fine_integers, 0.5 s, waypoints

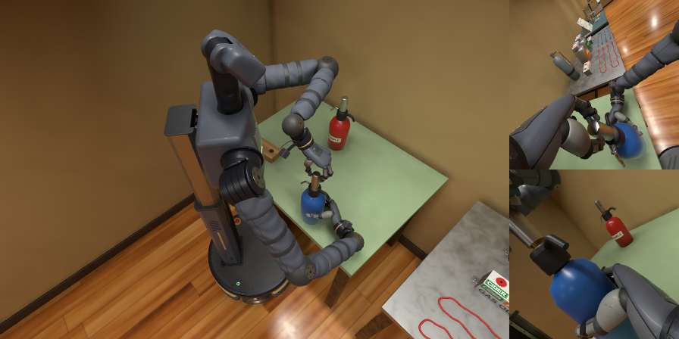R 316 -70 861, -87 47 -17, 46 88 8, 94, tips 16 -5 124, 21 108 123, 4 100 126, -13 99 122, -27 97 106. L 317 -70 1065, -1 -1 -100, -84 54 0, 28, tips 15 -24 124, 24 -67 125, 6 -67 125, -10 -40 66, -21 -39 60. Base. Camera 140 -681 1933, -4 61 -79, 99 -5 -9
31638,-6996,86059,-3628,-17265,-4220,9424,1567,-519,12389,2063,10830,12310,362,9979,12608,-1258,9853,12210,-2740,9685,10619,31720,-6960,106483,14940,-27508,92,2834,1492,-2382,12417,2381,-6712,12510,600,-6721,12478,-989,-4022,6611,-2105,-3888,5975,0,0,0

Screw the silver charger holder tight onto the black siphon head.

31625,-6978,86050,-3648,-17291,-4192,7933,1366,2283,12489,2116,9902,12643,391,8709,12665,-1214,9138,12266,-2768,9793,10605,31702,-6965,106497,16748,-26538,48,1070,1587,-3304,12241,2341,-6317,12421,602,-6397,12398,-988,-4022,6411,-2098,-3882,5776,-26,0,3
